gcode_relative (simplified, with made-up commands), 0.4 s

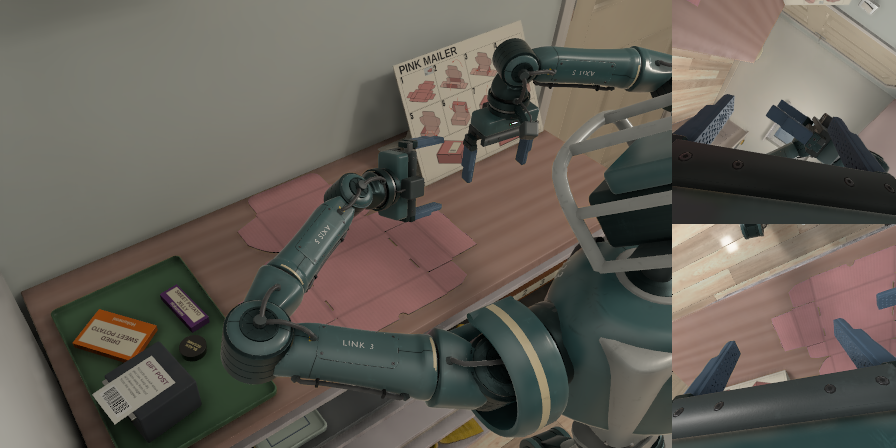R 414 -45 293, 0 0 -100, 0 100 0, 110. L 430 76 305, 22 -94 -26, 37 -17 91, 110. Base. Camera -313 631 1021, 66 -32 -68, -44 -90 0

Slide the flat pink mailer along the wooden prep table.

T2 G91 G1 X-25.9 Y32.9 Z-64.8 A27.2 B-6.2 C-15.8 S110.0
